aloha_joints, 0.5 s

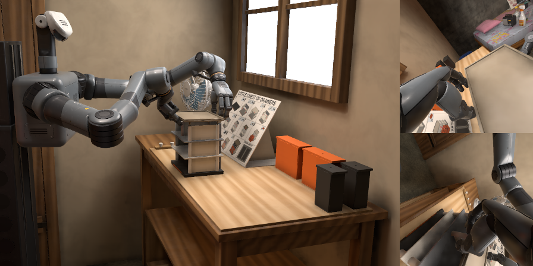R joints 60 54 -43 128 80 -64 -42, 511 19 954, 58 13 -81, -35 93 -10, 25, tips 18 14 123, 23 31 86, 6 80 125, -13 40 67. L joints 74 35 -35 68 90 -85 -25, 679 61 973, -8 -5 -100, -35 93 -2, 50, tips 17 -14 124, 27 -81 125, 6 -80 124, -13 -40 67. Torso joints 515. Base. Camera 488 -1614 1262, 7 98 -21, 100 -7 1
[1.294, 0.614, -0.614, 1.187, 1.564, -1.480, -0.444, 0.52, 0.017, -0.014, 0.124, 0.027, -0.081, 0.125, 0.006, -0.080, 0.124, -0.013, -0.040, 0.067, 1.042, 0.945, -0.758, 2.233, 1.390, -1.116, -0.741, 0.27, 0.018, 0.014, 0.123, 0.023, 0.031, 0.086, 0.006, 0.080, 0.125, -0.013, 0.040, 0.067, 0.515, 0.000, 0.000, 0.000]

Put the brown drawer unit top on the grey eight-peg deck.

[1.278, 0.628, -0.641, 1.205, 1.582, -1.450, -0.449, 0.52, 0.018, -0.014, 0.123, 0.027, -0.080, 0.125, 0.006, -0.080, 0.124, -0.013, -0.040, 0.067, 1.019, 0.943, -0.777, 2.235, 1.362, -1.097, -0.749, 0.28, 0.016, 0.013, 0.123, 0.023, 0.033, 0.080, 0.006, 0.080, 0.124, -0.013, 0.040, 0.067, 0.514, 0.000, 0.000, 0.000]
